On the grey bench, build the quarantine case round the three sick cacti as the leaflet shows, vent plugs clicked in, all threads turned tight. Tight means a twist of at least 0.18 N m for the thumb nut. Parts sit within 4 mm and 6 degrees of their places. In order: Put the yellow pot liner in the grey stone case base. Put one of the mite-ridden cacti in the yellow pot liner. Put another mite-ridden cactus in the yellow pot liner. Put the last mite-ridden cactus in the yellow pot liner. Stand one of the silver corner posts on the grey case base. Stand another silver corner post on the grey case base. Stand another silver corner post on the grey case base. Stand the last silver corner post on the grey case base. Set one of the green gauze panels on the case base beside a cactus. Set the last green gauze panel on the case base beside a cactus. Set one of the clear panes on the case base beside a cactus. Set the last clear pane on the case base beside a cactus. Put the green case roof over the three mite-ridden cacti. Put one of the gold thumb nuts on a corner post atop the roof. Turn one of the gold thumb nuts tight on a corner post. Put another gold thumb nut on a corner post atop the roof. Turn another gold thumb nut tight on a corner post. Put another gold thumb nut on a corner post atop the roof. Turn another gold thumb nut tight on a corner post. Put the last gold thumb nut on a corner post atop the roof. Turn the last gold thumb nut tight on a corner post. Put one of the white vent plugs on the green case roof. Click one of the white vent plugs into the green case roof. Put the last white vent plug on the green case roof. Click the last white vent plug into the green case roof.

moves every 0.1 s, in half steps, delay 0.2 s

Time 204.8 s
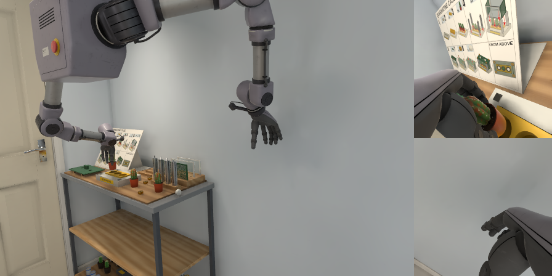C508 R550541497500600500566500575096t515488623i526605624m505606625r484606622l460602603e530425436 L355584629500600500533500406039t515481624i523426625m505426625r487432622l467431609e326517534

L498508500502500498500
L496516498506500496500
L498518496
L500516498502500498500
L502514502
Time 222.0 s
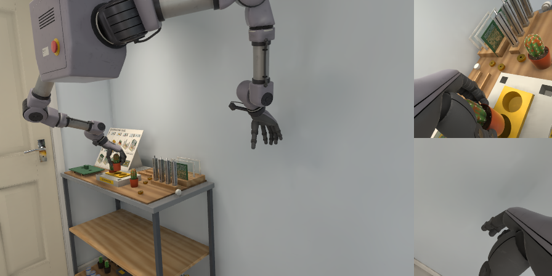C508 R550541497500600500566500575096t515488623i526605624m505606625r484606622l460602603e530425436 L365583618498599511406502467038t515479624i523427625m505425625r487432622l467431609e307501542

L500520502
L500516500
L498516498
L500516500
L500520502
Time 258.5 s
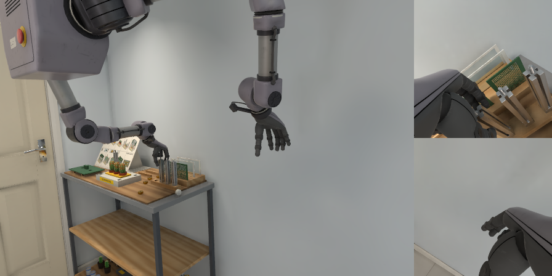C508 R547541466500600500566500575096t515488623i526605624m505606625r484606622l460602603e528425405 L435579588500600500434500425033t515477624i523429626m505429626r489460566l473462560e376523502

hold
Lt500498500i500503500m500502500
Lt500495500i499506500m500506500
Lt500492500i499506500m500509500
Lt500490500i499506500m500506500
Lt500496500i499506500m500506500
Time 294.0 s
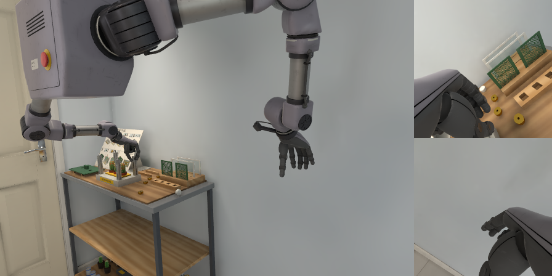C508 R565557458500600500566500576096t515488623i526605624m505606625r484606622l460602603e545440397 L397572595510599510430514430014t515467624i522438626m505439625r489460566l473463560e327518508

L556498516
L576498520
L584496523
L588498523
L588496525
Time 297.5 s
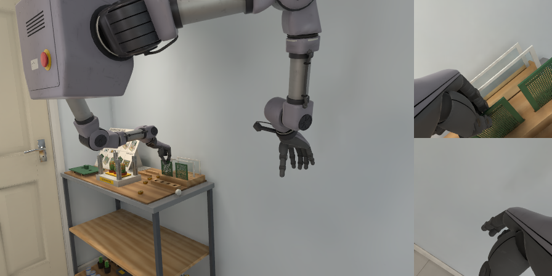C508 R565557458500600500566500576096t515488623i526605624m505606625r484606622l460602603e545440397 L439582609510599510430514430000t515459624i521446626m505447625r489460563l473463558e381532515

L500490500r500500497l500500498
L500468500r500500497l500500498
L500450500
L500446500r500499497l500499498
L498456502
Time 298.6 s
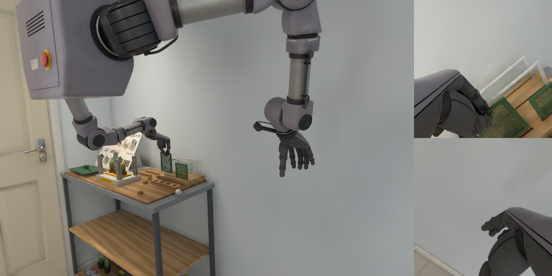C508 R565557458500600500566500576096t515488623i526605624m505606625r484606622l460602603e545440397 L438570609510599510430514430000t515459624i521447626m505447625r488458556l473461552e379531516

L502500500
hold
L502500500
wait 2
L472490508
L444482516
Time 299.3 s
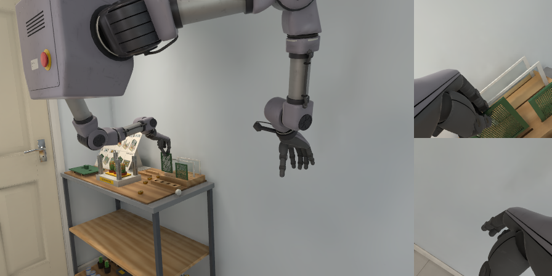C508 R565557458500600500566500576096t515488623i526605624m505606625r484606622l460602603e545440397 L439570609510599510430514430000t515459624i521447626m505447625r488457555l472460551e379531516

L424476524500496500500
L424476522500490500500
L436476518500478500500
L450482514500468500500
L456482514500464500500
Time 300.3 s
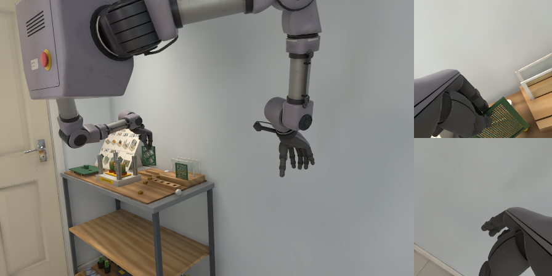C508 R565557458500600500566500576096t515488623i526605624m505606625r484606622l460602603e545440397 L411561617506599513458514410000t515459624i521447626m505447625r488457555l472460551e359528518

L444480516500462502500
L444480516502462500500
L446480518502464500500
L446480516500464502500
L446478518500464502500
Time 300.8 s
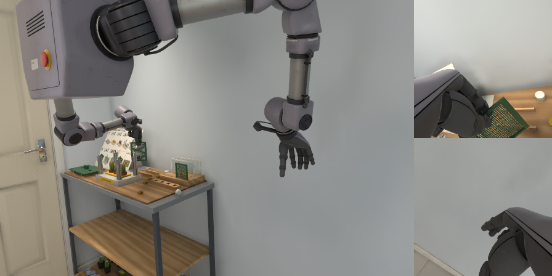C508 R565557458500600500566500576096t515488623i526605624m505606625r484606622l460602603e545440397 L396555621502599515492515401000t515459624i521447626m505447625r488457555l472460551e354526520

L446478516500462500500
L444478516500462500500
L446478518500464500500
L446478518500462502500
L446478516500462502500
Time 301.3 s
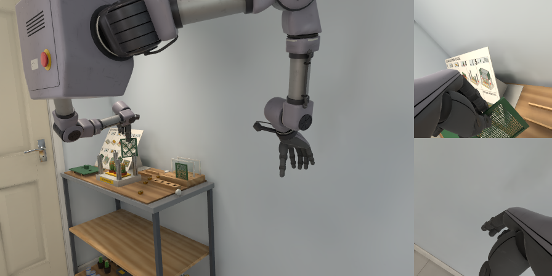C508 R565557458500600500566500576096t515488623i526605624m505606625r484606622l460602603e545440397 L382549626497599514525515404000t515459624i521447626m505447625r488457555l472460551e352522524

L450482514500464500500
L450484516500464500500
L454484516500462502500
L456486514500464502500
L442486518500478500500
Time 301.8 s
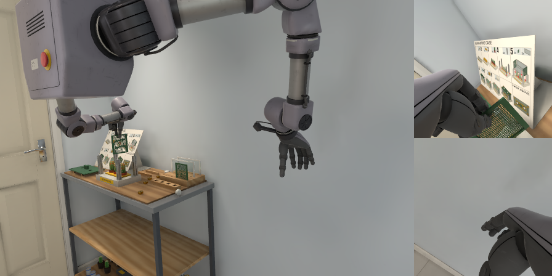C508 R565557458500600500566500576096t515488623i526605624m505606625r484606622l460602603e545440397 L367544630493599512556514419000t515459624i521447626m505447625r488457555l472460551e353518529

L426486522500490502500t506469484i498521490m500514492l500499500
L426490522
L446498516500500500500
L470500508
hold
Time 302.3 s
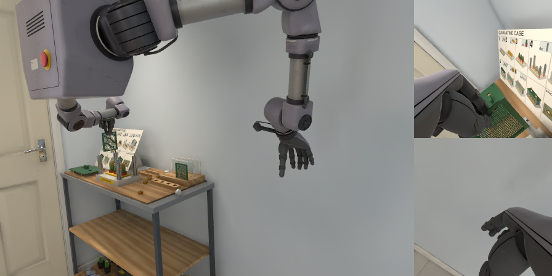C508 R565557458500600500565500576096t515488623i526605624m505606625r484606622l460602603e545440397 L351541635489599511570515430000t515459624i521447626m505447625r488457555l472460551e351512534

L500500500
hold
L498502500
L500510500
L500518500
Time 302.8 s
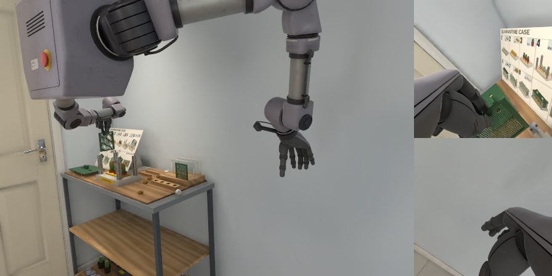C508 R565557458500600500566500576096t515488623i526605624m505606625r484606622l460602603e545440397 L347541636490599511570515430000t515459624i521447626m505447625r488457555l472459551e348510535

L500522500
L498520500
L500516500
L500512500
L500510500
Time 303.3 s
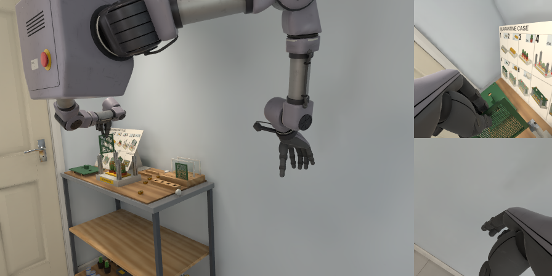C508 R565557458500600500566500576096t515488623i526605624m505606625r484606622l460602603e545440397 L347545636490599511570515430000t515459624i521447626m505447625r488457555l472459551e349511534

L500510500
hold
hold
hold
hold
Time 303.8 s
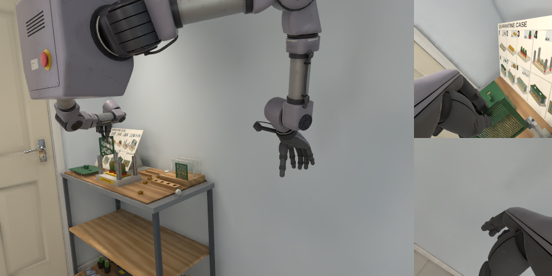C508 R565557458500600500566500576096t515488623i526605624m505606625r484606622l460602603e545440397 L347548636490599511570515430000t515459624i521447626m505447625r488457555l472459551e350512533

L500524500
L500550500
L502566498
L502568500
L500566500
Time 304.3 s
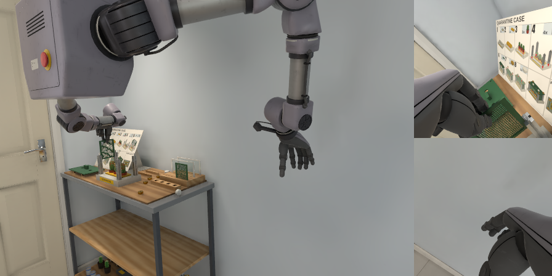C508 R565557458500600500566500576096t515488623i526605624m505606625r484606622l460602603e545440397 L347554636490599510570515430000t515459624i521447626m505447625r488457555l472459551e351513533

L500562500500500502500
L502552500
L502538500
L500530500
L500524500t503477490i499516493m500510495
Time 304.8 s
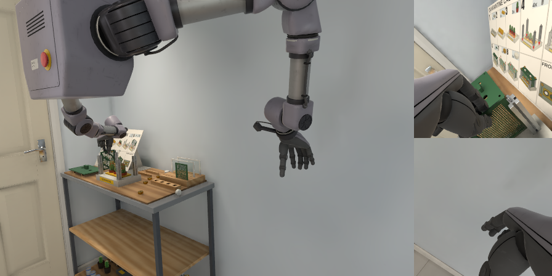C508 R565557458500600500566500576096t515488623i526605624m505606625r484606622l460602603e545440397 L347570636489599510570515430000t515459624i521447626m505447625r488457555l472459551e359517532

L502514500t501492497i500506498m500504498
Lt500501500i500499500m500499500
hold
Li500499500m500499500
Lt500500499i500499500m500499500
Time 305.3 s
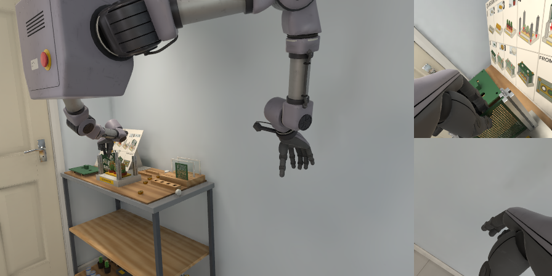C508 R565557458500600500566500576096t515488623i526605624m505606625r484606622l460602603e545440397 L347574636489599510570515430000t515461624i521445626m505446625r488457555l472459551e362517533

Lt500502500i500497500m500497500
Lt500507500i501492499m500493499r500501503l500501502
Lt500508501m500493500r500501505l501502505
Lt500505500i500496499m500496500r500501505l501503505
Lr500501505l501502506
Li500501500r500501505
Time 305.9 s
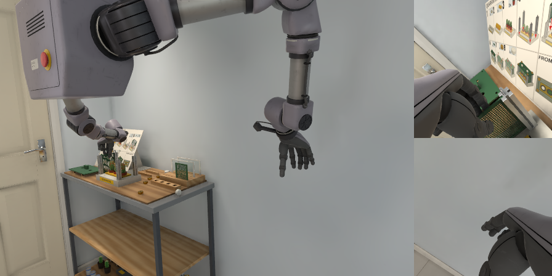C508 R565557458500600500566500576096t515488623i526605624m505606625r484606622l460602603e545440397 L347574636489599510570515430014t515467624i522438625m505439625r488458559l473461554e362517533

L500494500r500501504l500500503
L500470500r500502503
L504444498500502500500r500501502
L526442488498512500500
L552456474496522498500
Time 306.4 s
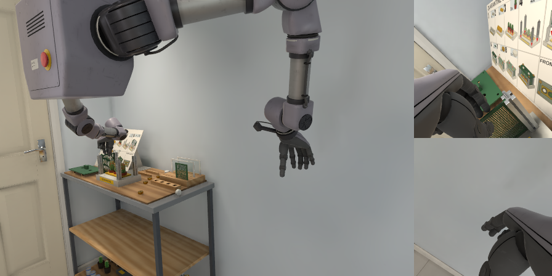C508 R565557458500600500566500576096t515488623i526605624m505606625r484606622l460602603e545440397 L347570636489599511570515430014t515468624i522438625m505439625r489460565l473462559e360517532

L576474464496530498500
L586484461496536498500
L592490457496538498500
L594492457496538498500
L594494459498538498500
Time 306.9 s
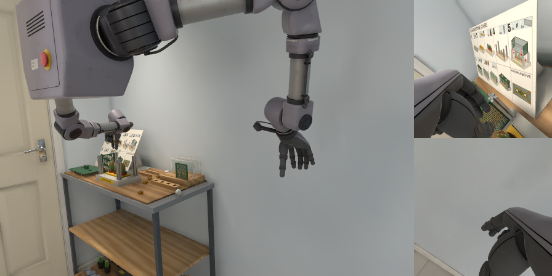C508 R565557458500600500566500576096t515488623i526605624m505606625r484606622l460602603e545440397 L365561628492599511550513415014t515468624i522438625m505439625r489460566l473462559e352521525

L596494459498538498500
L594496457498538498500
L594496457498538498500
L594500457498540498500
L594500457498540498500
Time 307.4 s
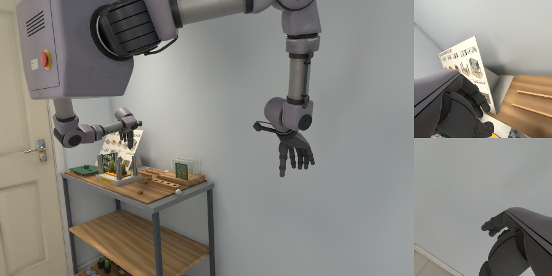C508 R565557458500600500566500576096t515488623i526605624m505606625r484606622l460602603e545440397 L390559617497599511518511402014t515468624i522438625m505439625r489460566l473462559e355527517

L596502457500538498500
L594502459500536498500
L592506459498538498500
L592510459498538498500
L590516459500538498500
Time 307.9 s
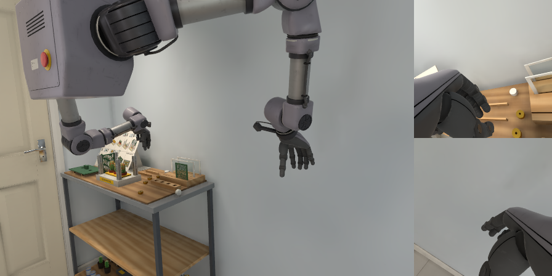C508 R565557458500600500566500576096t515488623i526605624m505606625r484606622l460602603e545440397 L415559605501599511484511402014t515468624i522438625m505439625r489460566l473462559e367534510

L590520459502538498500
L590526459502538496500
L590530459502538496500
L586530461502538498500
L580530463502536498500
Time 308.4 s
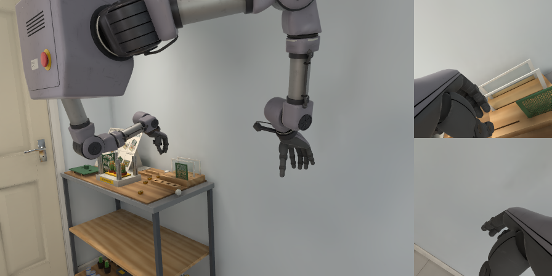C508 R565557458500600500566500576096t515488623i526605624m505606625r484606622l460602603e545440397 L439565594506599510451512414014t515468624i522438625m505439625r489460566l473462559e381538502

L568526468502530498500
L552520476502522498500
L530510488500512500500
hold
hold
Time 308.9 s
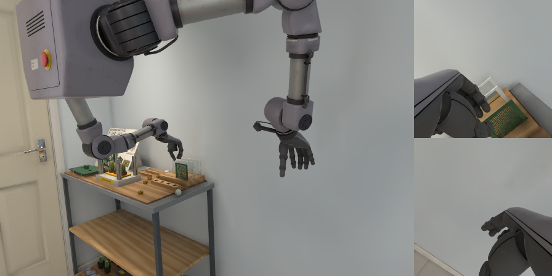C508 R565557458500600500566500576096t515488623i526605624m505606625r484606622l460602603e545440397 L457571586510599510430514430014t515468624i522438625m505439625r489460566l473462559e393538497

hold
hold
L512514510
L522528522
L522532522
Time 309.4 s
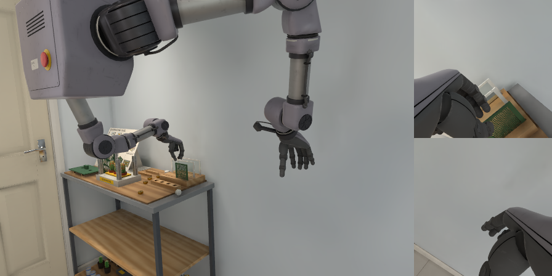C508 R565557458500600500566500576096t515488623i526605624m505606625r484606622l460602603e545440397 L458571586510599510430514430014t515468624i522438625m505439625r489460566l473462559e394538497

L510530512
L504532502
L502530500
L500520500
hold
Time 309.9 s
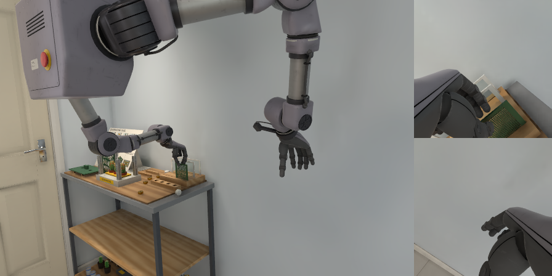C508 R565557458500600500566500576096t515488623i526605624m505606625r484606622l460602603e545440397 L461580589510599510430513430014t515468624i522438625m505439625r489460566l473462559e397536500

hold
Lt500499500i500501500m500501500
Lt500496500i500505500m500505500
hold
Lt500496500i500505500m500505500
Lt500497500i500505500m500505500
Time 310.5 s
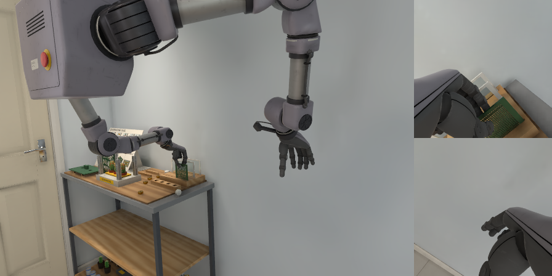C508 R565557458500600500566500576096t515488623i526605624m505606625r484606622l460602603e545440397 L461582589510599510430514430010t515466624i522441625m505441625r489460566l473462559e397536500

Lt500497500i500505500m500505500
Lt500497500i499505500m500505500
Lt500499500i500503500m500501500
Lt501488496i500506497m500505497r500500499l500500499
Lt503476489i499512494m500510493r500500497l500500497
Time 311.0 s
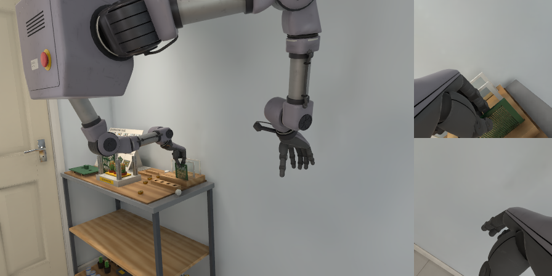C508 R565557458500600500566500576096t515488623i526605624m505606625r484606622l460602603e545440397 L461582589510599510430514430001t515463624i521447626m505448626r489460566l473462559e397536500

Lt505468484i499516492m500514491
Lr500500497
L500496500t504471485i499517492m500514492r500500497l500500498
L500476500l500500498
L500454500r500500497l500500498
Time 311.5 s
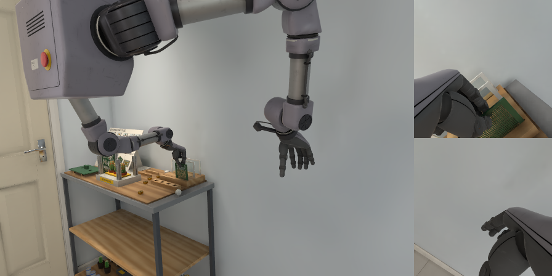C508 R565557458500600500566500576096t515488623i526605624m505606625r484606622l460602603e545440397 L461582589510599510430514430000t515460623i521447625m505448624r489460563l473462556e397536500

L500446502r500499497l500499498
L500450502
L500470500r500499497l500499498
hold
hold
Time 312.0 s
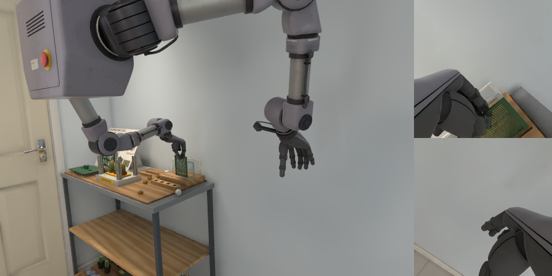C508 R565557458500600500566500576096t515488623i526605624m505606625r484606622l460602603e545440397 L461570589510599510430514430000t515459623i521447625m505448624r488459558l473462553e397536500

Lr500499499l500499499
L496498502500496500500
L470488506500482498500
L442478510500466500500
L418470515500452500500
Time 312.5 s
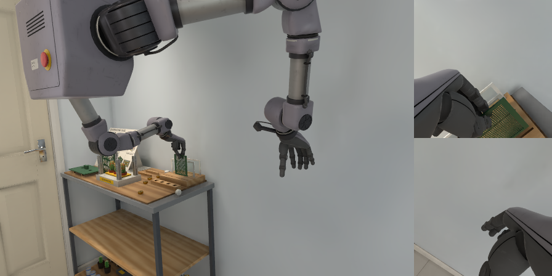C508 R565557458500600500566500576096t515488623i526605624m505606625r484606622l460602603e545440397 L461570590510599510432514428000t515459623i521447625m505448624r488458556l472460552e397536500

L408464517500444500500
L400460519500440500500
L402462517500442500500
L400462519500440502500
L402462519500440502500
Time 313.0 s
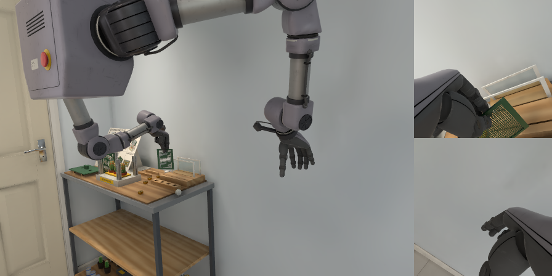C508 R565557458500600500566500576096t515488623i526605624m505606625r484606622l460602603e545440397 L437561594505599513471514405000t515459623i521447625m505448624r488457556l472460552e388538498

L402460519500440502500
L400462519500442502500
L400462519500442502500
L402462519500440500500
L402460519500440500500
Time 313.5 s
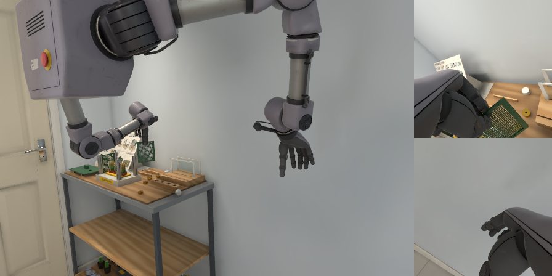C508 R565557458500600500566500576096t515488623i526605624m505606625r484606622l460602603e545440397 L411551599498599514523514404000t515459623i521447625m505448624r488457556l472460552e377537504

L406462519500444502500
L420468515498452502500
L438476512498462502500
L464486508500478502500
hold
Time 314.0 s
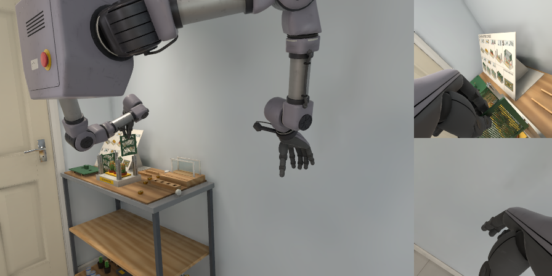C508 R565557458500600500566500576096t515488623i526605624m505606625r484606622l460602603e545440397 L388542603492599511565514425000t515459623i521447625m505448624r488457556l472460552e368531515

hold
hold
L500510500
L498520498
L498522496
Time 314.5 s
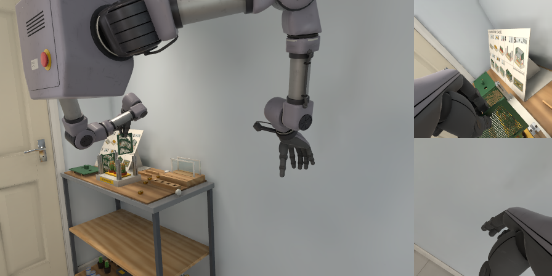C508 R565557458500600500566500576096t515488623i526605624m505606625r484606622l460602603e545440397 L385541604490599511569515429000t515459623i521447625m505448624r488457556l472460552e366530518

L498518498
L500514500
L500512500
L500512500
L500510500
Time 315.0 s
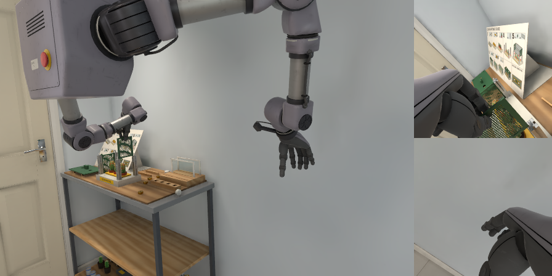C508 R565557458500600500566500576096t515488623i526605624m505606625r484606622l460602603e545440397 L385546603490599511569515429000t515459623i521447625m505448624r488457556l472460552e365531516

L500506500
hold
hold
hold
L500524500
L500550500
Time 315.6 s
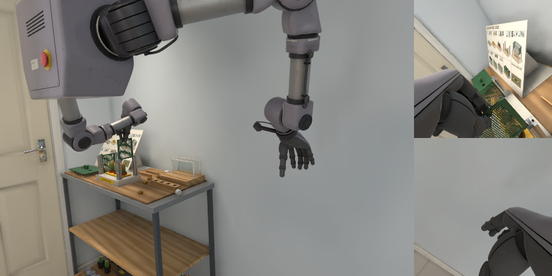C508 R565557458500600500566500576096t515488623i526605624m505606625r484606622l460602603e545440397 L385547603490599511569515429000t515459623i521447625m505448624r488457556l472460552e365531515

L500566498498500500500
L502568500
L500566502
L500562500
L500550500
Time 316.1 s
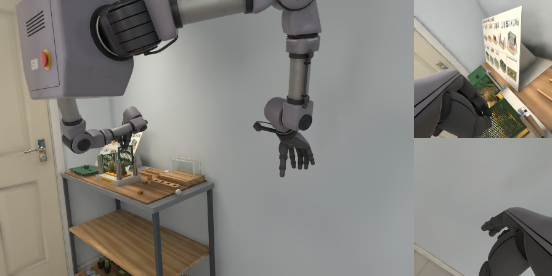C508 R565557458500600500566500576096t515488623i526605624m505606625r484606622l460602603e545440397 L385560604490599510569514429000t515459623i521447625m505448624r488457556l472460552e367533511

L500540500
L500530500
L500524500t504478490i499514494m500511494
L502514500t501492497i500505498m500504498
Lt500501500i500499500m500499500
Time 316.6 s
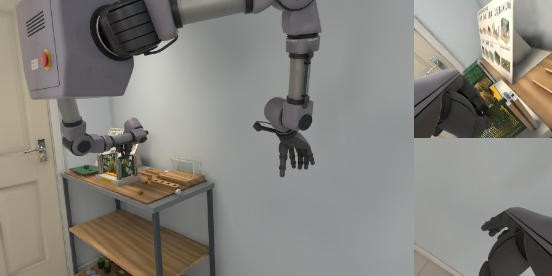C508 R565557458500600500566500576096t515488623i526605624m505606625r484606622l460602603e545440397 L385572604490599510569514429000t515459623i521447625m505448624r488457556l472460552e368535508

hold
Li500499500m500499500
Lt500500499i500499500
Lt500502500i500497500m500497500
Lt500507500i501493499m500492499r500501503l500501502
Lt500507501i501494500m500492500r500502506l500501504
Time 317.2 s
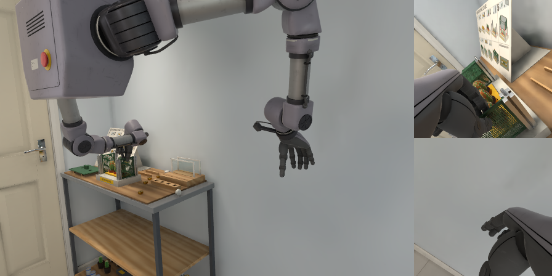C508 R565557458500600500566500576096t515488623i526605624m505606625r484606622l460602603e545440397 L385574604490599510569514429001t515462623i521445626m505446625r488457556l472460552e369535508

Lt500504501m500495500r500503507l500501505
L500496500m500499501r500501506l500501505
L500468500r500500504l500501504
L506444500500502500500i500501500r500500503l500501503
L534448502500520500500
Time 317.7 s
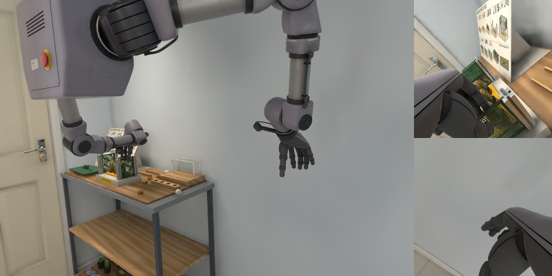C508 R565557458500600500566500576096t515488623i526605624m505606625r484606622l460602603e545440397 L385574604490599510569514429015t514468624i522438625m505438625r489460563l473462557e369535508

L566472502500542500500
L592494501500558500500
L602508503500564500500
L608512505500568500500
L606512505500568498500
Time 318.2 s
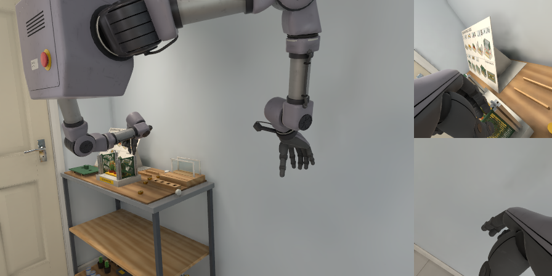C508 R565557458500600500566500576096t515488623i526605624m505606625r484606622l460602603e545440397 L397565604493599512549514414014t515468624i522439625m505439625r489460566l473463559e371536507

L606512503500568498500
L606512503500566498500
L608512505500568498500
L608514505500570498500
L604514505500566498500
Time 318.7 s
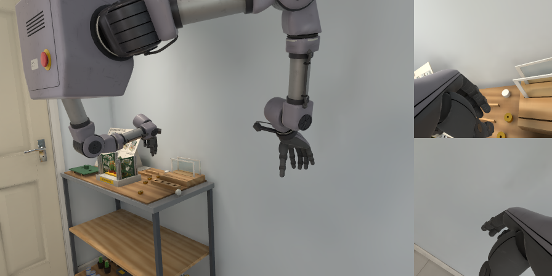C508 R565557458500600500566500576096t515488623i526605624m505606625r484606622l460602603e545440397 L425568605501599514490514401014t515468624i522439625m505439625r489460566l473463559e381537505

L602512505500564498500
L588508505500556498500
L568506502500544498500
L538506500500524498500
L512504500500508500500
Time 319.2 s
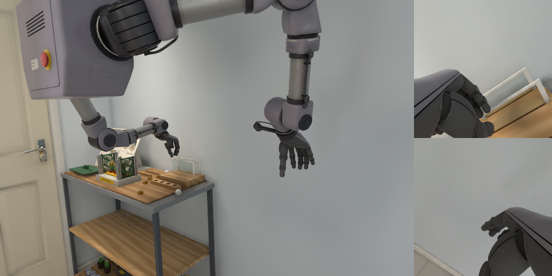C508 R565557458500600500566500576096t515488623i526605624m505606625r484606622l460602603e545440397 L452570606508599511438514423014t515468624i522439625m505439625r489460566l473463559e393532512

hold
hold
L512512512
L522528522
L522532520
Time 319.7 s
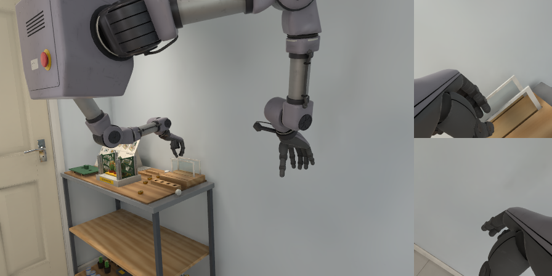C508 R565557458500600500566500576096t515488623i526605624m505606625r484606622l460602603e545440397 L457571606510599510430514430014t515468624i522439625m505439625r489460566l473463559e396530514

L512532512
L504534504
L502530502
L500520498
hold
